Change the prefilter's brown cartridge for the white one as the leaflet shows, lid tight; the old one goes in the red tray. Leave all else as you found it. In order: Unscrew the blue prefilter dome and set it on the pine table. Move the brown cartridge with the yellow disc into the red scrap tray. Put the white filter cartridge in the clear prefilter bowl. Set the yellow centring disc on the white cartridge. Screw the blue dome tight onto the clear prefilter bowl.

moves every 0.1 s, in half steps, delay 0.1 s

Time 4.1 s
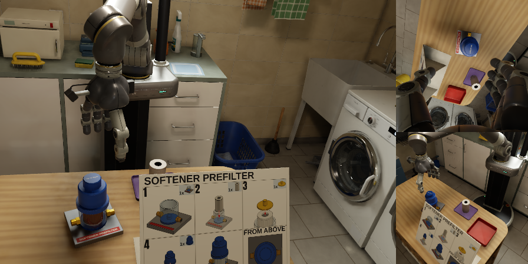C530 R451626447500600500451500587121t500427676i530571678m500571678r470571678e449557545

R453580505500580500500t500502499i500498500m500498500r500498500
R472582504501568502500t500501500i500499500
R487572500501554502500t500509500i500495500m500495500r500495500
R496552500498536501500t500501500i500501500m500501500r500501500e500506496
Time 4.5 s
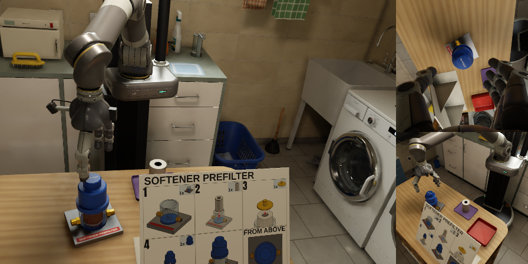C530 R442643448500600501506499600116t500428676i530567678m500567678r470567678e448558545

R499532503498520501500t500501499
R499512503
R502502499500502500500
R502500499
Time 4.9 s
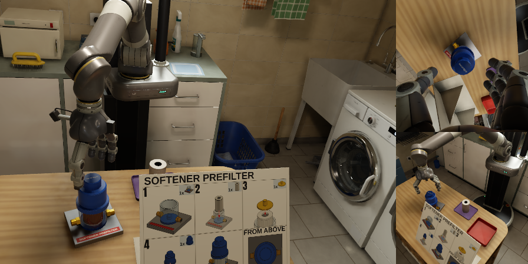C530 R441649448500600500520500598114t500430676i530568678m500568678r470568678e448559544

hold
Rt500504500i500497500m500497500r500497500
R500510500500506500500t500511500i500489500m500489500r500489500
R500524500500512500500t500508500i500497500m500496500r500496500
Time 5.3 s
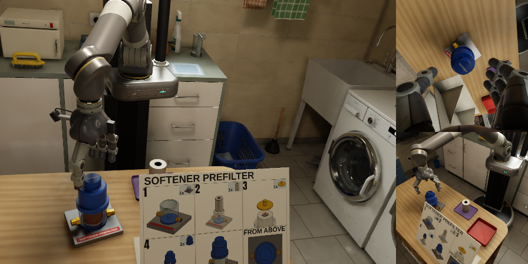C530 R441649448500600500521500598112t500432676i530566678m500567678r470567678e448559544

R502542499500522500500t500505501i500499500
R503554501500530500500t500497500i500498500m500498500r500498500e527516487
R501560502500530500500t500499500i500496500m500496500r500496500e553524485
R502554499500528500500t500502500e569532485
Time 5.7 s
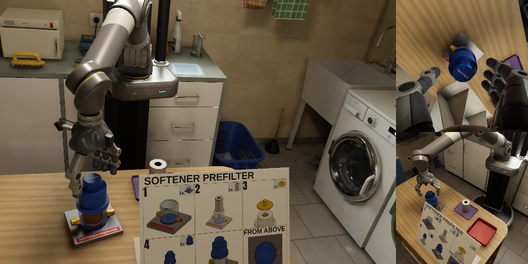C530 R442659448500600501539499592102t500436676i530561678m500561678r470561678e451561542

R500538500498522501500t500505500i500496500m500496500r500496500e560530488
R500524500498514501500e540520494
R498510501t500504500e519510497
Rt500512500i500494500m500494500r500494500
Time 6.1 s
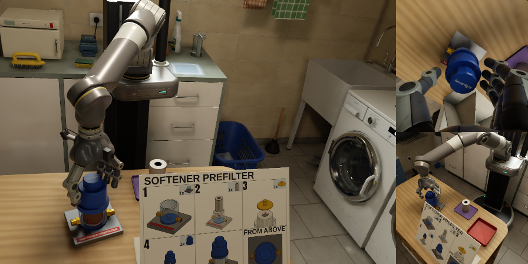C530 R442667448500600500552500585094t500440676i530557678m500557678r470557678e463568539

R500500500500500500500t500499500i500499500m500499500r500499500
Rt500506500i500496500m500496500r500496500
Rt500502500i500497500m500497500r500497500
Rt500511500i500489500m500489500r500489500
Rt500511500i500488500m500488500r500488500e509504500
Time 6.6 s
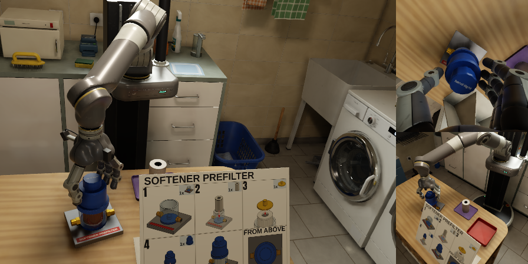C530 R442667448500600500552500585084t500446676i530553678m500553678r470553678e464568539

R500500500500498500500t500511500i500488500m500494500r500488500
Rt500501500i500500499m500499500r500500499e511506499
Rt500508498i500499499m500495499r500499499
R500500500500498500500t500517497i500495499m500488499r500496499e511506499
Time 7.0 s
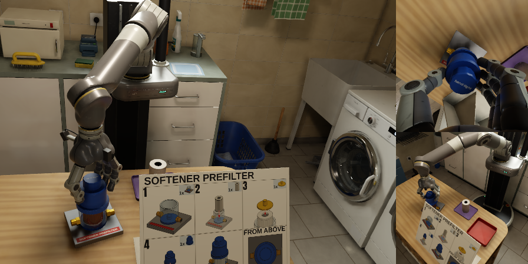C530 R442667448500600500551500586073t500453677i530542678m500550679r470541678e466569539

R500500500500496500500t500523495i500490499m500485498r500491499e512508498
R500500500500490500500m500484498e509504500
R501498502500472500500t500524494i500488498m500480497r500491498
R501498502498452501500i500488498m500479497
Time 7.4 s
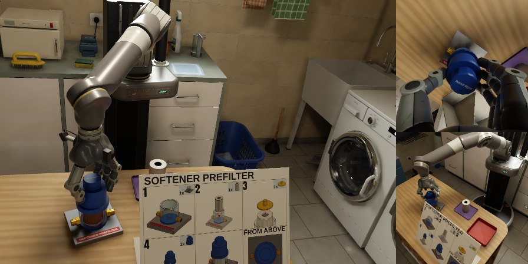C530 R442667447500600500549500587071t500455676i530541678m500550678r470538677e468570539

R503498501498424501500r500492499
R503498501500400500500
R503498501500392500500
R501498502500390500500
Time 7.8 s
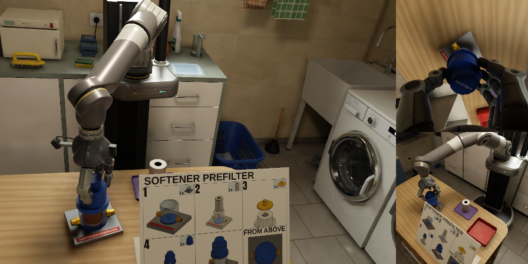C530 R442667448500600501495500600070t500455676i530540678m500549678r470537677e464568539

R501498502500392500500
R500498500499392498500
R500498500499392498500
R500498500500392500500
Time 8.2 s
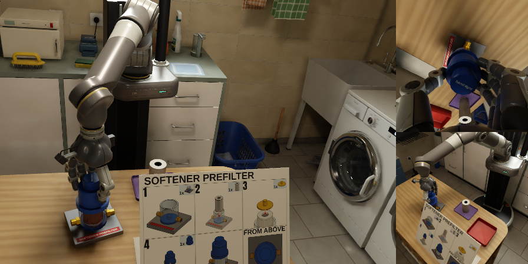C530 R443667448500600501422500562070t500456676i530540678m500549678r470537677e457565540

R500498500500394500500
R500498500499396498500
R499498498499398498500
R499498498499398498500
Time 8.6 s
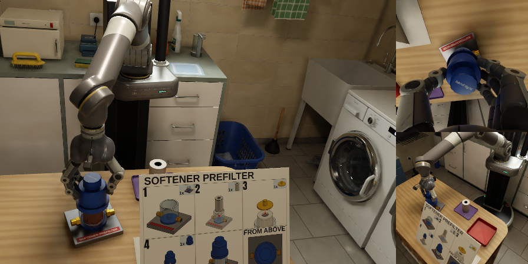C530 R442667449500600500401500485070t500456676i530540678m500549678r470537677e451563541

R499498498499396498500e464498501
R499498498500396500500
R501498497500398500500
R501498497502398499500
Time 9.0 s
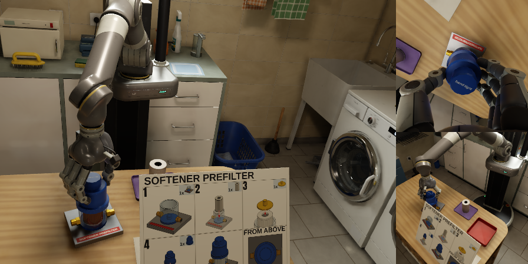C530 R442667449499600500443500418070t500455676i530540678m500549678r470537677e445562541

R501498497501398497500
R501498497501398497500
R501498497500396500500
R503498496500396500500
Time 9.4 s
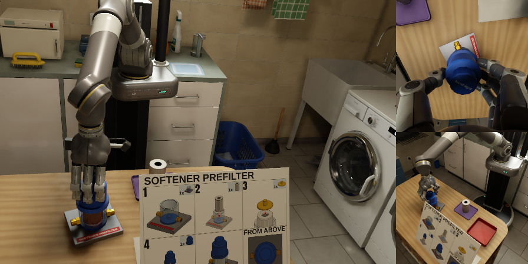C530 R441667449500600500519500402070t500455676i530540678m500549678r470537677e439563541

R503498496502398499500
R503498496502400499500
R504498498500402500500e474508498
R504498498500404500500
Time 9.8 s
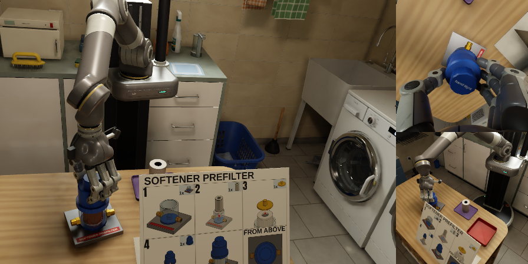C530 R441667448500600500584500446070t500455676i530540678m500549678r470537677e433564541

R504498498500402500500
R504498498501402502500
R504498498501402502500
R504498498500402500500
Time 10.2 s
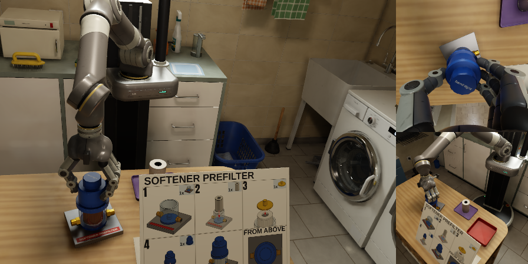C530 R441667448500600499600500509070t500455676i530540678m500549678r470537677e428566541

R502498499500402500500
R502498499501414502500e478512498
R502498499501432502500
R502498499500456500500
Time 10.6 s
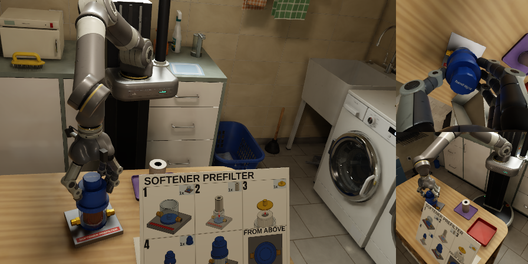C530 R442666448500600500566500575070t500455676i530540678m500549678r470537677e424568540

R500498500498482501500
hold
hold
Rt500519497i500492499m500485499r500495499
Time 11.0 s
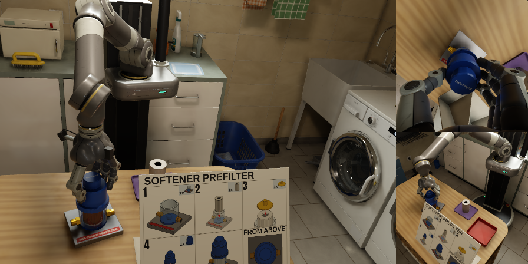C530 R442666448500600500543500590070t500455676i530540678m500549678r470537677e423568540

R499498503500502500500t500506500i500497500m500495500r500498500
Rt500499500i500501500m500501500r500501500
R499498503498502501500t500498500i500502500m500502500r500502500
R499500503498506501500t500497500i500504500m500503500r500503500
R499500503500512500500t500497500i500504500m500504500r500504500
